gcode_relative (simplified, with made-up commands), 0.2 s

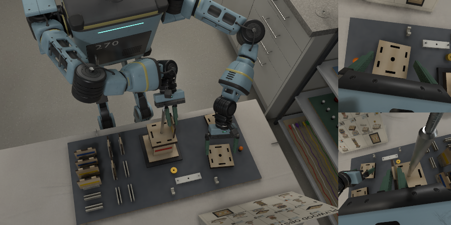R 457 95 226, 68 -8 -73, -12 -99 0, 16. L 576 283 66, 52 -16 -84, -28 -96 1, 110. Base. Camera 984 -207 1250, -47 25 -84, 38 92 7

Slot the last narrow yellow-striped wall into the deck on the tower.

T1 G91 G1 X0.0 Y-0.1 Z4.0
